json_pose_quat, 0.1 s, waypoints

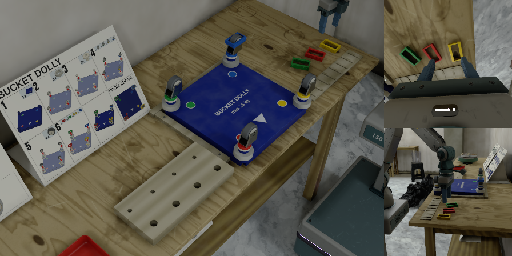R -50 -421 103, 1 0 -100, -99 16 -1, 61. Base. Camera 1440 255 1200, -52 -46 -72, -67 74 1
{"arm": {"position": [-0.050, -0.421, 0.103], "rotation": [0.005, -0.646, 0.763, -0.001], "gripper": 0.061}, "base": [0.000, 0.000, 0.000]}

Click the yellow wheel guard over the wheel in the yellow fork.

{"arm": {"position": [-0.073, -0.408, 0.052], "rotation": [0.002, -0.706, 0.709, -0.002]}, "base": [-0.001, 0.000, 0.000]}
